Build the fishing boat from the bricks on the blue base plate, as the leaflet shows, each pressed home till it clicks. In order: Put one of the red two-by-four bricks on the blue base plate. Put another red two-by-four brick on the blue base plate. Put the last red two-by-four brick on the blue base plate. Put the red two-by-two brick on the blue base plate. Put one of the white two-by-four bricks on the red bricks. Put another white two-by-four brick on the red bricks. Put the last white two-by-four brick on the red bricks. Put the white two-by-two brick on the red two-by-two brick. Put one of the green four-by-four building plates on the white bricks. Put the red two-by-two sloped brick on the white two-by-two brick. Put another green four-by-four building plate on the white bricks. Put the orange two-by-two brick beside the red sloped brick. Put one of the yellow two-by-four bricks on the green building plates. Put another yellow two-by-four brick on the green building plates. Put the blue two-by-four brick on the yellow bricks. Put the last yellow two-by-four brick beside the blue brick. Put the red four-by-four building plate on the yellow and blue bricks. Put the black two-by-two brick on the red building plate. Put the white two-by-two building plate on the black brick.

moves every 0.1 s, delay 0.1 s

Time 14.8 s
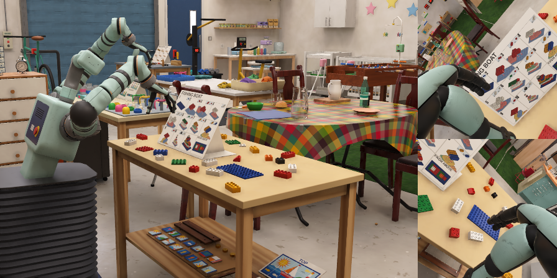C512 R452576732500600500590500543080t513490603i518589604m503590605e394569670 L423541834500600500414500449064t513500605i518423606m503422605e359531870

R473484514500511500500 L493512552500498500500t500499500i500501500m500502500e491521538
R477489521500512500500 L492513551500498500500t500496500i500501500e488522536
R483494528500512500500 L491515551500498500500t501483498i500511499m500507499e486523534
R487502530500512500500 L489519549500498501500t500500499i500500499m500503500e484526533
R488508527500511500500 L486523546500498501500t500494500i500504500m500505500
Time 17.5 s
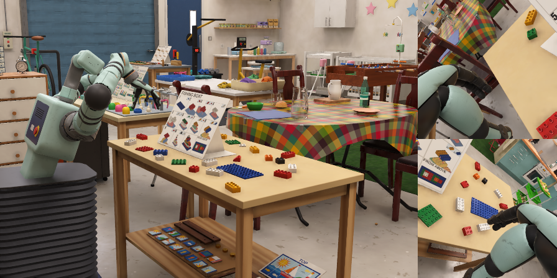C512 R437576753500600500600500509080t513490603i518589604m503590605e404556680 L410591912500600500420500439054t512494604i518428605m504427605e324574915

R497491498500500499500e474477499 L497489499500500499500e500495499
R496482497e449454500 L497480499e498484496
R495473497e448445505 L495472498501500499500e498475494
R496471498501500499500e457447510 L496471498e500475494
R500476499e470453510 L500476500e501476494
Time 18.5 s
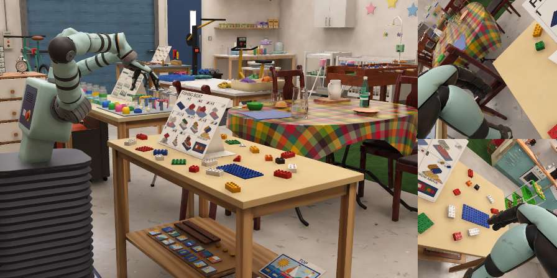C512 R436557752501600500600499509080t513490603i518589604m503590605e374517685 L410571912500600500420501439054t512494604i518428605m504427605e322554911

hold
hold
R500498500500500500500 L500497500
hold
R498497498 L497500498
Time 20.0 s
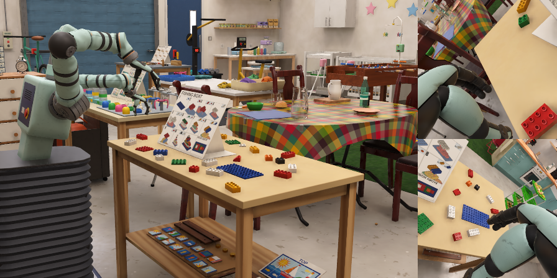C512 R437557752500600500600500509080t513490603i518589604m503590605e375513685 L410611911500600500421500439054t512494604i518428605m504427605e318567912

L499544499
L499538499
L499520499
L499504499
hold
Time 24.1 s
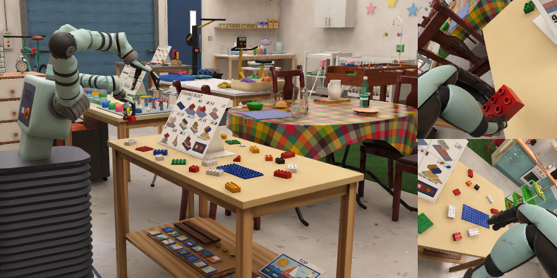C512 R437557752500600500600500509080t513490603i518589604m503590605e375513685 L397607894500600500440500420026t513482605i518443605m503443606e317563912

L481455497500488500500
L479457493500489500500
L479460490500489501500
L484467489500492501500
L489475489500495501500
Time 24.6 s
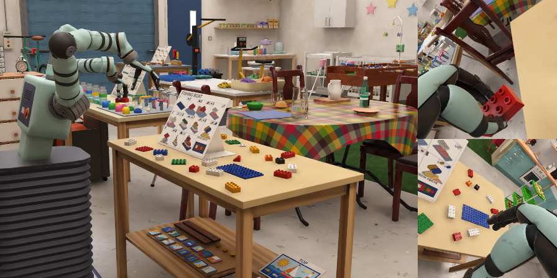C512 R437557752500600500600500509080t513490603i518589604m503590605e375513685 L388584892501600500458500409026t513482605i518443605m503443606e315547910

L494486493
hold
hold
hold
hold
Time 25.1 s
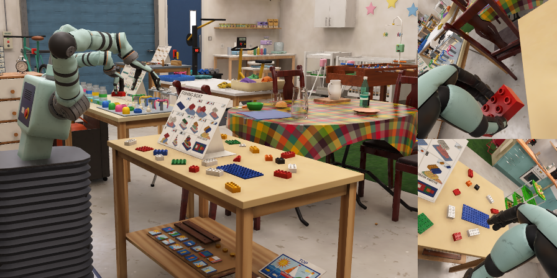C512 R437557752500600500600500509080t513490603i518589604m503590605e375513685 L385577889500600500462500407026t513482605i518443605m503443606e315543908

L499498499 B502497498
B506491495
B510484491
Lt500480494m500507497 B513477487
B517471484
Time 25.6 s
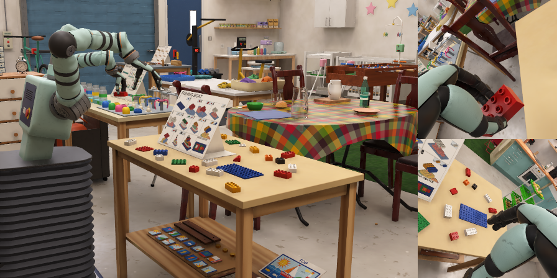C512 R440556749501600499600499507080t513490603i518589604m503590605e378513682 L390577886500600499461499408026t513482605i518443605m503443606e321543906

B520465481
B523460478
B526455475
B529450472
B530446471
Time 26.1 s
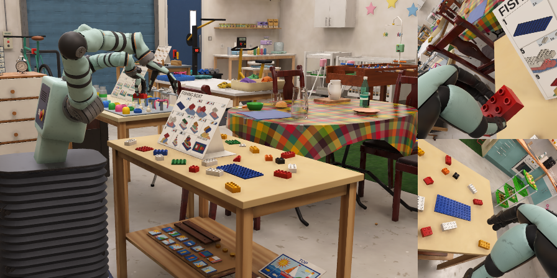C512 R458556727501600499600499499080t513490603i518589604m503590605e390513666 L419577868500600500454500411026t512482604i517443605m503442605e351542893

B532444469
B533441467
B534440467
B535439467
B534440467
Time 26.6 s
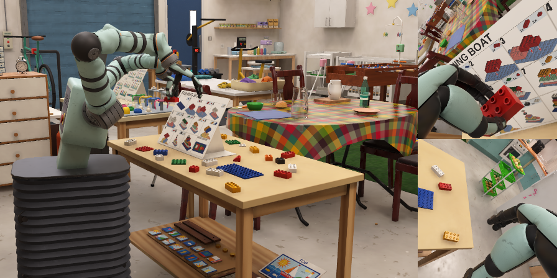C512 R482557691500600500599500487080t513490603i518589604m503590605e407513639 L461577835500600500444500417026t512482604i517443605m503442605e396542869

B534440467
B533441467
B532444469
Lt502481495 B530447471
B528451473
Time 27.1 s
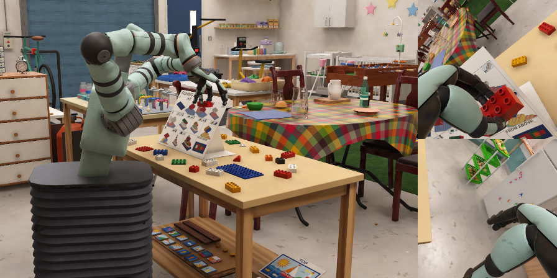C512 R503557650500600500597500475080t513490603i518589604m503590605e422513608 L500577796499600500434500425026t512482604i517443605m503442605e439542838

R497498502500500500500 B526455475
B523460478
B520465481
B517471484
B514477487
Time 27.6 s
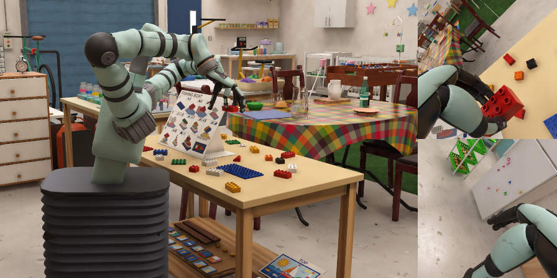C512 R514557620500600500594500466080t513490603i518589604m503590605e429513585 L524577765499600500427500432026t512482604i517443605m503443605e468542813

B510484491
B505491495
hold
hold
hold
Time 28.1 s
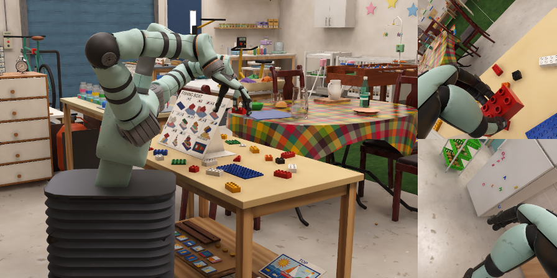C512 R517557609500600500593500463080t513490603i518589604m503590605e431513577 L532577754499600500425500434026t512482604i517443605m503443605e477542804

R500499499
hold
hold
hold
hold
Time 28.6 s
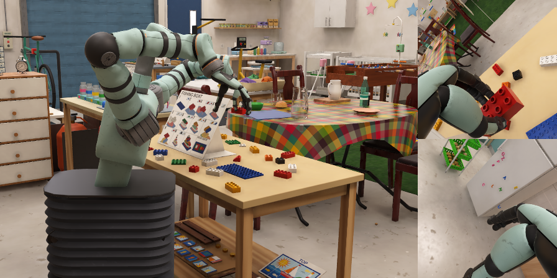C512 R517557610500600500593500463080t513490603i518589604m503590605e432513577 L532577755499600500425500434026t512482604i517443605m503443605e477542804

L498499498500503500500
L499501496500505500500
L500509497500504500500
L502519499
L506530499500501499500
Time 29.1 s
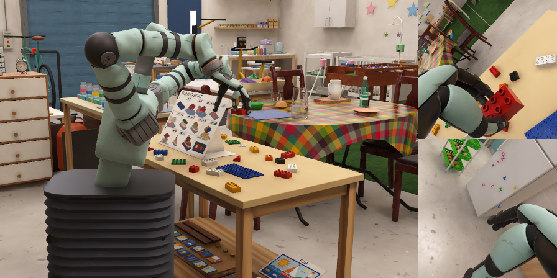C512 R517557610500600500593500463080t513490603i518589604m503590605e432513577 L532579754499600500422500438026t512482604i517443605m503443605e477544804

L508538499500502499500
L501542501
L491543502500501500500
L489544501500502500500
L492545500
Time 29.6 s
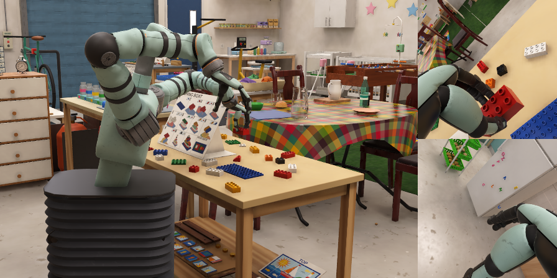C512 R517557610500600500593500463080t513490603i518589604m503590605e432513577 L534598754500600500421500439026t512482604i517443605m503443605e479554806

L496544500499501499500
L498543501499501499500
L498539500500502500500
L498534500
L498519500
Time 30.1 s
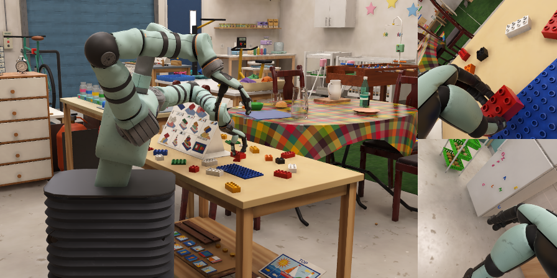C512 R517557610500600500593500463080t513490603i518589604m503590605e432513577 L531626754500600500419500442026t512482604i517443605m503443605e480568807

L499505500
hold
hold
L499502502501500499500
L499505504502500499500
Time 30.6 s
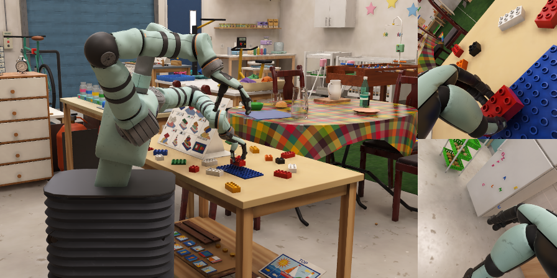C512 R517557610500600500593500463080t513490603i518589604m503590605e432513577 L531631754500600500418500442026t512482604i517443605m503443605e480571807

L499505503
L499503501
hold
hold
hold
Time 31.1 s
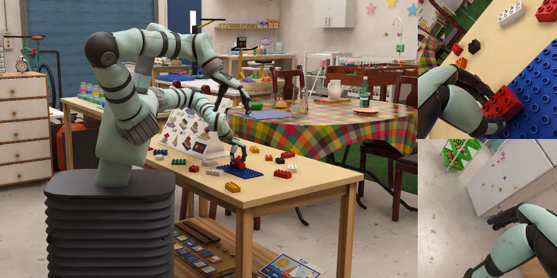C512 R517557610500600500593500463080t513490603i518589604m503590605e432513577 L531634755500600502418501442026t512482604i517443605m503443605e480573807

L499499500
L499501500500500501500
L499501500
L499501500
hold
hold
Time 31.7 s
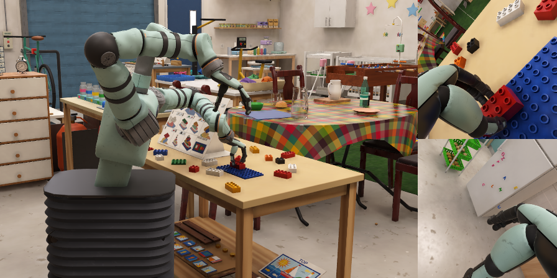C512 R517557610500600500593500463080t513490603i518589604m503590605e432513577 L531635755500600502418501442026t512482604i517443605m503443605e480573807

hold
L499502500t504471490i499519494m501511496
L499505500t505463484i499524490m501514494
L499507500
L499511500t505462483i501524490m501514494
L498514501
L498515501i502525490m500513496
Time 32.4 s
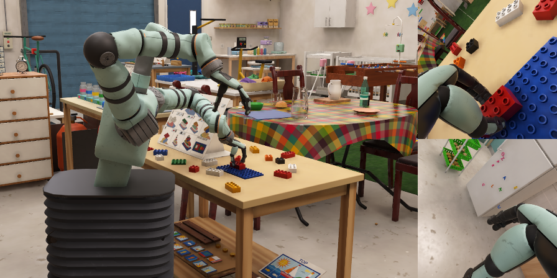C512 R517557609500600500593500463080t513490603i518589604m503590605e432513577 L531636755500600502418501443025t511481604i515444605m503444604e480574807

L499514500
hold
hold
hold
L498508501t505470489i503520493m501510497
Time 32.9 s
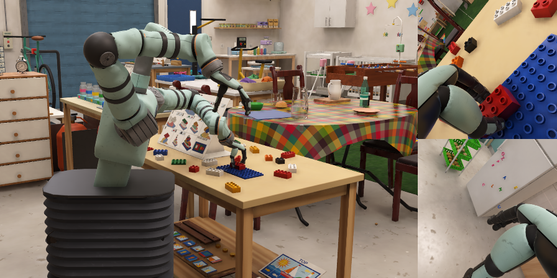C512 R517557609500600500593500463080t513490603i518589604m503590605e432513577 L531637755501600502418502443025t510481604i514444604m502444604e480575807

L498504501t501489498i501507499m501503499
L498501501t500501500i499500500m500499500
L498499501t499501500i498499500
L498498500t500501500i499498500m499498500
L497497500t500501500i499497500m500498500
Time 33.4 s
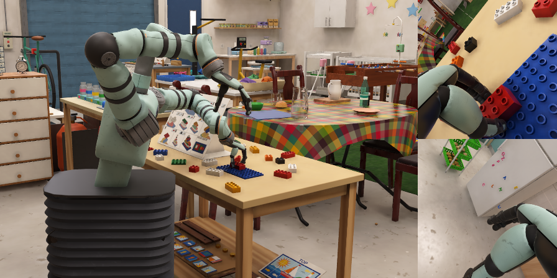C512 R517557610500600500593500463080t513490603i518589604m503590605e432513577 L531637755500600502418501442028t511484604i514443605m503443604e480575807

L498496500t500505499i500494500m500494500
L499496500t501509499i502487500m501489500
L499497500t502512500i503484501m501484501
L499495500t502514500i503482500m501482500
L500486500t501515500i502485500m500482500
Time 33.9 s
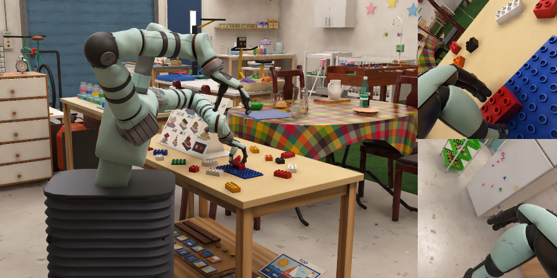C512 R517557610500600500593500463080t513490603i518589604m503590605e432513577 L531636755500600502418501442049t511492604i515430605m503431605e480574807

L505477502t501514499i501489499m500485500
L519479510i501492499
L533486517i501495499
L541492522
L543497524500499499500
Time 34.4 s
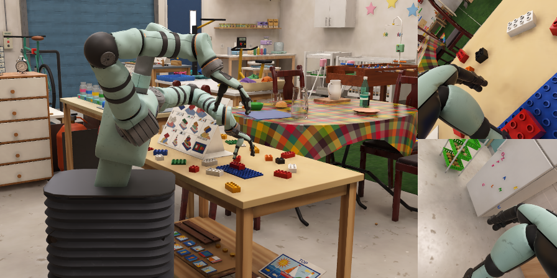C512 R517557610500600500593500463080t513490603i518589604m503590605e432513577 L537628758499600502418500442080t513510603i517412605m503411605e480570807

L542499526500498499500
L541500527500498499500
L540501528500498499500
L539502529500497499500
L538502530500497498500
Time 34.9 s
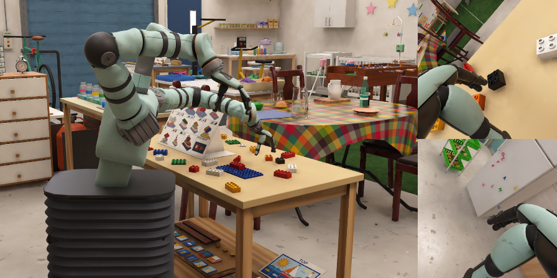C512 R517557610500600500593500463080t513490603i518589604m503590605e432513577 L562627774499600501420499440080t513511603i518411604m503410605e484573804

L537502532500497498500
L535502534500497499500
L532501536500497499500
L528500539500498498500
L522500540501498498500
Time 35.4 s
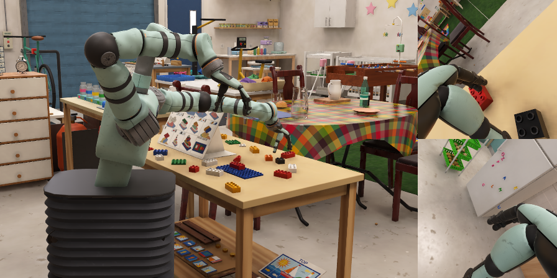C512 R517557610500600500593500463080t513490603i518589604m503590605e431513577 L581629790499600500423499436080t513511603i518411604m503410605e493577797

L516501535
L510502527501499499500
L504501515
L501499505
hold
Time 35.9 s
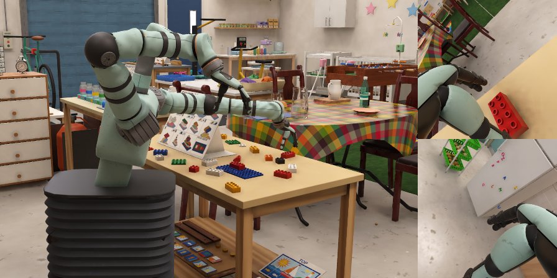C512 R517557610500600500593500463080t513490603i518589604m503590605e431513577 L591630809500600499425499433080t513511603i518411604m503410605e499579790

hold
L497506500t500492501i500503501m500503500
L496512501t500490501i500505501m500505500
L497513501
L497512500t500493500i500506500m500505500
